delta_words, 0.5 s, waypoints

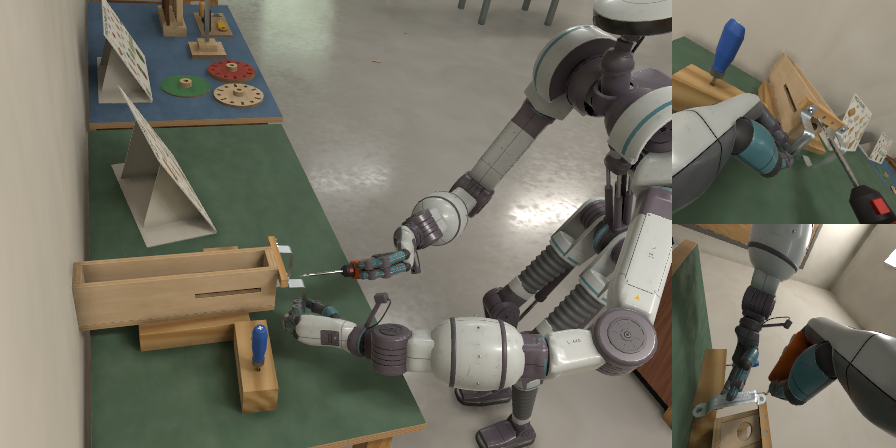R 175 915 1066, -91 13 -38, 27 -52 -81, 35, tips 28 32 153, 29 89 155, 5 86 154. L 51 997 1012, -31 35 89, 94 -5 35, 2, tips 21 -41 153, 30 -62 154, 5 -64 154. Base. Camera 1888, 8 60 80, 99 -13 0

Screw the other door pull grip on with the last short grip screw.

R right 9 down 10 away 5 tipnear 4 tipright 1 close 15t499526492i500481496m500495499 L right 0 tipaway 0 close 2t507477492i499515492m501506497 B500500500
